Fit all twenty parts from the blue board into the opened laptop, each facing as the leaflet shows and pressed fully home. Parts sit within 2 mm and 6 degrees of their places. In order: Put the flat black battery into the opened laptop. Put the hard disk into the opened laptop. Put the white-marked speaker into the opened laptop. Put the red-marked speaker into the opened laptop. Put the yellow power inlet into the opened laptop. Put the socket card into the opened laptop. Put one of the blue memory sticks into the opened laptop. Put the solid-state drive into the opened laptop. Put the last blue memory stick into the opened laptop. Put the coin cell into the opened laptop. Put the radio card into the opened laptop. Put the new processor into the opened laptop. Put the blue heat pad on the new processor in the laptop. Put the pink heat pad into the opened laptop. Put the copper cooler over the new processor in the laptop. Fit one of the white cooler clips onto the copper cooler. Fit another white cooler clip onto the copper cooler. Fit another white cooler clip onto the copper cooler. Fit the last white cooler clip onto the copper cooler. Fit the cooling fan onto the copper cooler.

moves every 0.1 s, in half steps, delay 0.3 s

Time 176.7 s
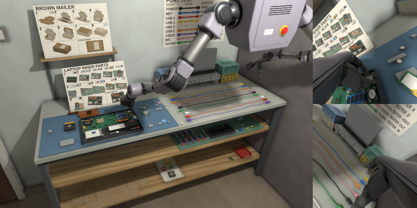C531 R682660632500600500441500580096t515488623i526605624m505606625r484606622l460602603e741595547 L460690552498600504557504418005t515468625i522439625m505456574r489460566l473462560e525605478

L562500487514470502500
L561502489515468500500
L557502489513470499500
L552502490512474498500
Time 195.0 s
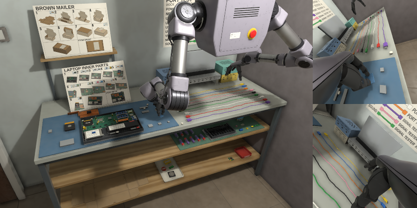C531 R640660616500600500440500580096t515488623i526605624m505606625r484606622l460602603e699595530 L505687533500600499444499417002t515466625i521443626m505455562r488457556l472461551e516610445

L399500492500462500500
L399500492500462500500
L400500494502464501500
L398500494502462501500
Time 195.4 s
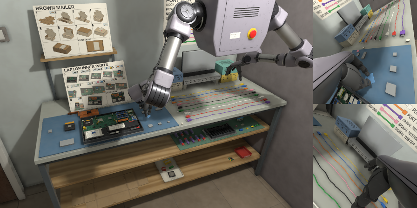C531 R640660616500600500440500580096t515488623i526605624m505606625r484606622l460602603e699595530 L483687532501600500468500405002t514466625i521443626m505455562r488457556l472461551e498602442

L398500494500462500500
L399500492500462500500
L399500492500462500500
L399502492500464500500
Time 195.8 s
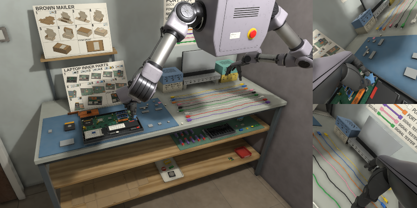C531 R640660616500600500440500580096t515488623i526605624m505606625r484606622l460602603e699595530 L462687530502600500496500400002t514466625i521443626m505455562r488457556l472461551e487596444

L398502494499464502500
L403502493499462502500
L405502492500464500500
L407504493498466499500
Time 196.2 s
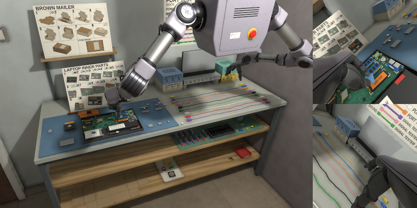C531 R640660616500600500440500580096t515488623i526605624m505606625r484606622l460602603e699595530 L440687529503600501523500403002t514466625i521443626m505455562r488457556l472461551e480594449

L420506494497470501500
L450510496499480502500
L473512497499488502500
L489508500
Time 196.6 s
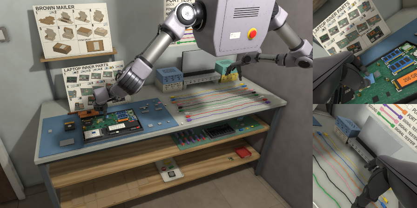C531 R640660616500600500440500580096t515488623i526605624m505606625r484606622l460602603e699595530 L419687527504600501547500412002t514466625i521443626m505455562r488457556l472461551e476597456

hold
hold
hold
hold
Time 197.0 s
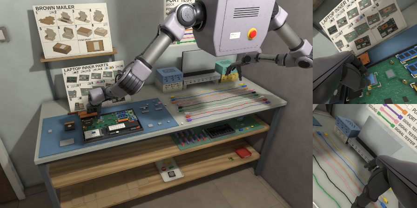C531 R640660616500600500440500580096t515488623i526605624m505606625r484606622l460602603e699595530 L414689527503600501554500416002t514466625i521443626m505455562r488457556l472461551e477599459

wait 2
L500506500500502500500t502486496i499514495l500499500
L502510501501504498500t502488496i499512495
L501512503501506498500i499511496
L500514500501506498500t501489497i499510496m500500501
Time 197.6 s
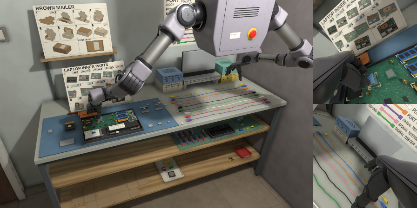C531 R640660616500600500440500580096t515488623i526605624m505606625r484606622l460602603e699595530 L414689527503600501554500416002t514466625i521443626m505455562r488457556l472461551e477599459

L500514500t501490497
L500510500500502500500r500501501l500501501
L500506500i499509497m500500501
L500504500t501491497m500500502
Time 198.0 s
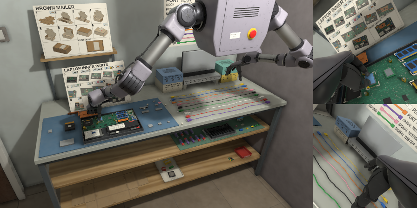C531 R640660616500600500440500580096t515488623i526605624m505606625r484606622l460602603e699595530 L414692527504600502551500414002t514466625i521443626m505455563r488457556l472460551e477600461

Lr500500501l500500501
hold
Lr500500501
Lm500501501
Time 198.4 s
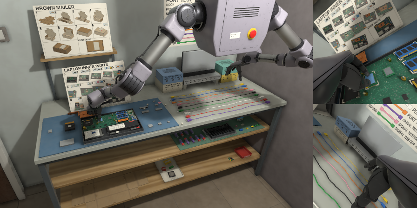C531 R640660616500600500440500580096t515488623i526605624m505606625r484606622l460602603e699595530 L414693527504600502550500413003t514467625i521444626m505455565r488458557l472460552e477601462

Li499508497
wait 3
L501500498
hold
Lr500500501l500501501
Lt501494498i499505498m500500502r500501502l500501502
Lt501498499i500499499m500500506r500501505l500501504
Lt501502499i501495499m500500506r500502507l500501505
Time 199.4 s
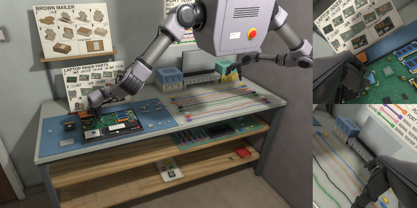C531 R640660616500600500440500580096t515488623i526605624m505606625r484606622l460602603e699595530 L414693527504600502550500413002t514467625i521444626m505456566r488458558l473461553e477601462

Lt501502500m500500506r500501505l500501505
Lt500503500i500495500r500501503
Li500498500
L500498500r500500501
hold
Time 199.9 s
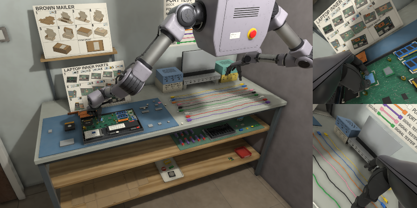C531 R640660616500600500440500580096t515488623i526605624m505606625r484606622l460602603e699595530 L414693527504600502550500413005t515468624i522439625m505456573r489460565l473462559e477601462

L500496500
L500492500
L498490499
L494488498
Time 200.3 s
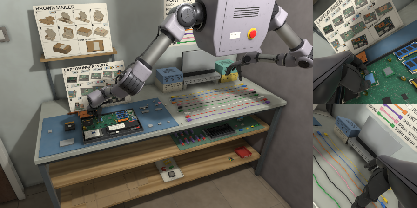C531 R640660616500600500440500580096t515488623i526605624m505606625r484606622l460602603e699595530 L414692527504600502550500413007t515469624i522438625m505456574r489460566l473462560e477600461

L491484496
L488480493
L490482493
L493488497
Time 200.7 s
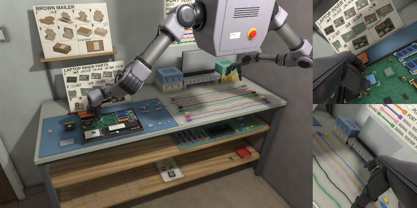C531 R640660616500600500440500580096t515488623i526605624m505606625r484606622l460602603e699595530 L413690527504600502550500413007t515469624i522438625m505456574r489460566l473462560e475598460

L498494499
hold
hold
hold
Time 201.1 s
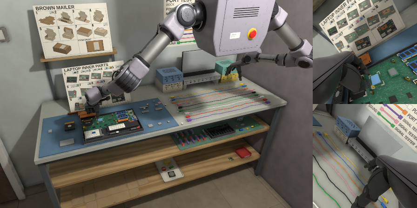C531 R640660616500600500440500580096t515488623i526605624m505606625r484606622l460602603e699595530 L412687526504600502550500413007t515469624i522438625m505456574r489460566l473462560e473595458

L511500509500504500500t500497500i500502500
L528500521500512500500t500498500i500501500
L551502537500520500500t501495499i500504499m500500498r500500497l500500498
L570502550499526502500t500499500i500501500m500500501r500501500l500501500
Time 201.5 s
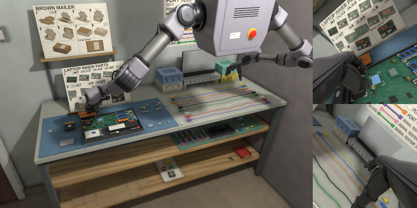C531 R640660616500600500440500580096t515488623i526605624m505606625r484606622l460602603e699595530 L412687526504600502549500413007t515469624i522438625m505456574r489460566l473462560e474596458

L583502560501532503500t500499500m500500501r500500501l500500501
L587502561502534501500t500497499i500503499m500500498r500500499l500500499
L584500562500534500500t500500501i500501501m500501500r500499500l500499500
L586500563500534500500t500498500i500502500m500500499
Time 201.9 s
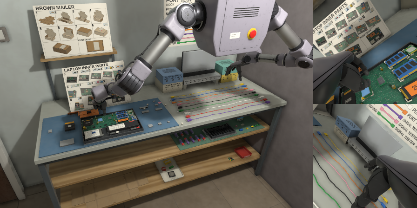C531 R640660616500600500440500580096t515488623i526605624m505606625r484606622l460602603e699595530 L426687536503600501532500405003t515466624i522440625m505456574r489461566l473463559e478600458

L586500563500534500500t500502501i500498501m500500502l500500501
L586500563500534500500t500501500i500499500r500500501
L586500563500534500500i500499500m500500501
L586502563500534500500
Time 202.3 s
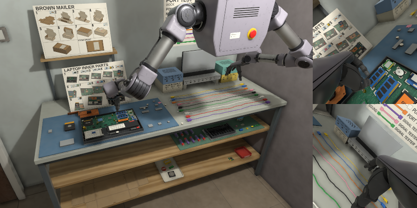C531 R640660616500600500440500580096t515488623i526605624m505606625r484606622l460602603e699595530 L445687550502600500507500400000t515465624i521442625m505457573r489460565l473462559e486608463

L588500564502536501500
L586500563500534500500
L586500563500534500500
L586502563500534500500
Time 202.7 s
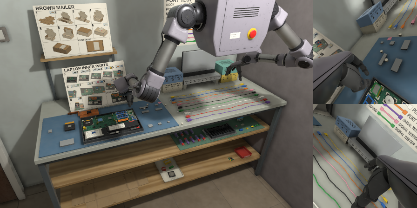C531 R640660616500600500440500580096t515488623i526605624m505606625r484606622l460602603e699595530 L464687563501600500481501402002t515466624i521441625m505457574r489460566l473462559e497618473

L587502561500534500500
L585500560500532500500
L584500562499534502500
L586502563499534502500
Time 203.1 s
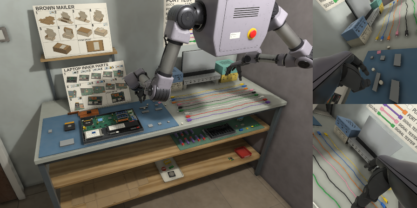C531 R640660616500600500440500580096t515488623i526605624m505606625r484606622l460602603e699595530 L482688577500600500457500410002t515466624i521441625m505457574r489460566l473462559e510625488

L575506554500530500500
L559510540498524499500
L534512523497514501500
L516512513
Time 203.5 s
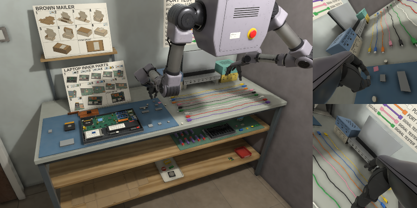C531 R640660616500600500440500580096t515488623i526605624m505606625r484606622l460602603e699595530 L500688589500600500436500423002t515466624i521441625m505457574r489460566l473462559e522626505

L505508504
hold
hold
hold
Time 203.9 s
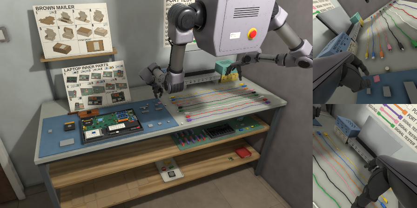C531 R640660616500600500440500580096t515488623i526605624m505606625r484606622l460602603e699595530 L505691593499600499432499427002t515466624i521441625m505457574r489460566l473462559e526626510

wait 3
L504508495
L508516491
L512524488
L511526489500502500500
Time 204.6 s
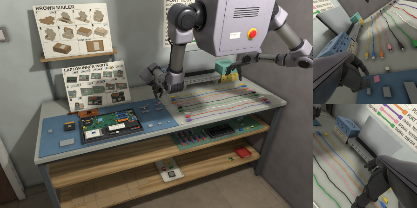C531 R640660616500600500440500580096t515488623i526605624m505606625r484606622l460602603e699595530 L505691593499600499432499427002t515466624i521441625m505457574r489460566l473462559e526626510

L507524494
L503518499
L500512500
L500508500
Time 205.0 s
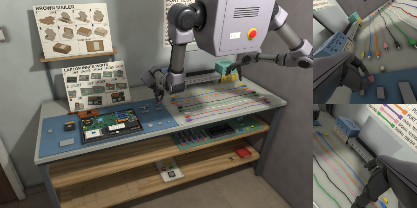C531 R640660616500600500440500580096t515488623i526605624m505606625r484606622l460602603e699595530 L507696590499600499431499427002t515466624i521441625m505457574r489460566l473462559e527626509

hold
hold
Lt500498500
Lt500495500i500504500
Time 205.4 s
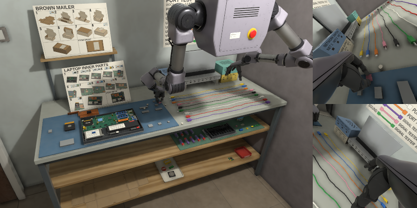C531 R640660616500600500440500580096t515488623i526605624m505606625r484606622l460602603e699595530 L507698590499600499431499427002t515466624i521441625m505457574r489460566l473462559e527626509

hold
L500502500t500495500
Lt500495500i499505500
Lt500495500i499505500
Li499506500
Lt501495498i500505498
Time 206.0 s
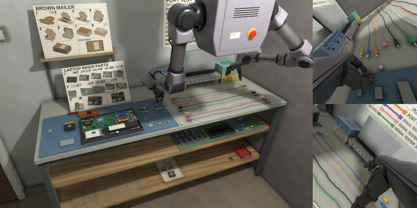C531 R640660616500600500440500580096t515488623i526605624m505606625r484606622l460602603e699595530 L507698591499600499431499427000t515462625i521443626m505457574r489460566l473462559e527626509

Lt501490496i499509495m500500497r500500498l500500498
Lt502485494i499513493r500500497
Li499513494m500500497l500500497
Lm500500497r500500497
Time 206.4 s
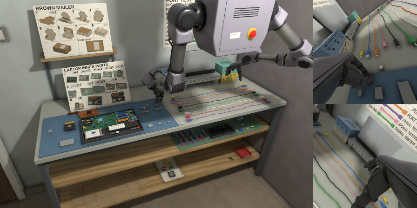C531 R640660616500600500440500580096t515488623i526605624m505606625r484606622l460602603e699595530 L507698591499600499431499427000t515461625i521446626m505457574r489460566l473462559e527626509

L501498498m500500497r500500497l500500498
L499494497m500500497l500500498
L500480500m500500497r500500497l500500498
L500468500
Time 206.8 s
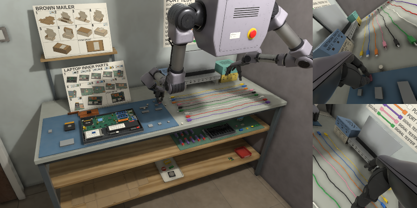C531 R640660616500600500440500580096t515488623i526605624m505606625r484606622l460602603e699595530 L507698591499600499431499427000t515461625i521445626m505456570r489460562l473462556e527626509

L500466500m500500497r500499497l500499498
L498472499
L500482500m500500497r500499498l500499498
hold
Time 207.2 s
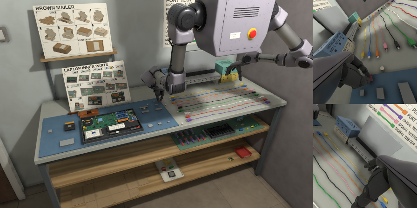C531 R640660616500600500440500580096t515488623i526605624m505606625r484606622l460602603e699595530 L507693590499600499431499427000t515461625i521445626m505456567r489460559l473462554e528626508

L500500500
Lm500499499r500499499l500499499
hold
B503509501
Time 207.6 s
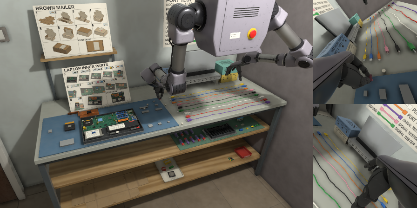C531 R640660616500600500440500580096t515488623i526605624m505606625r484606622l460602603e699595530 L507690590499600499431499427000t515461625i521445626m505456564r488458557l473461552e528626507

B508523502
B513536502
B515541502
B513537502
